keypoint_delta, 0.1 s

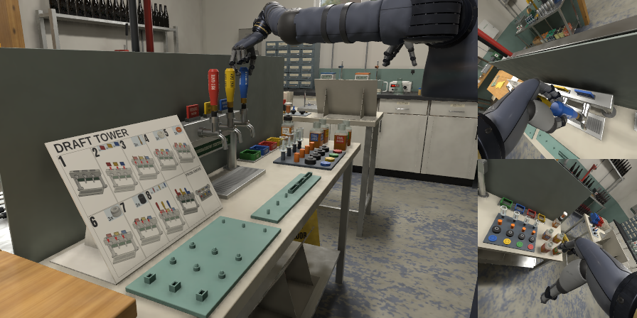R 632 7 1471, 0 100 0, -65 0 76, 96, tips 15 -12 123, 21 106 124, 4 106 125, -13 107 122, -28 104 102. L 15 34 1309, 1 100 2, 94 -1 33, 27, tips 16 -23 124, 24 -64 125, 6 -65 125, -10 -41 66, -21 -39 59. Base. Camera 1233, 0 26 97, 100 0 0

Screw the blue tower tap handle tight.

R500500500 L501501500486499491514499510t500488498i499506498m500506498r500500497l500500498 B500500500
